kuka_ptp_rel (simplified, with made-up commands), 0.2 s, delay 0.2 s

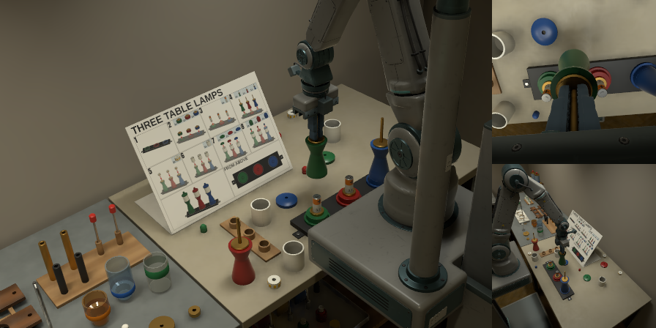R joints 8 19 1 132 0 30 -6, 422 -45 997, 0 0 -100, -1 -100 0, 8. Torso joints 607. Base. Camera -610 907 1899, 67 -47 -57, -62 -78 -7

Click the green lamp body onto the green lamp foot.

PTP_REL {A1 -2.81, A2 -2.82, A3 0.94, A4 3.70, A5 -0.12, A6 -0.88, A7 3.87}
GRIP(0.0)
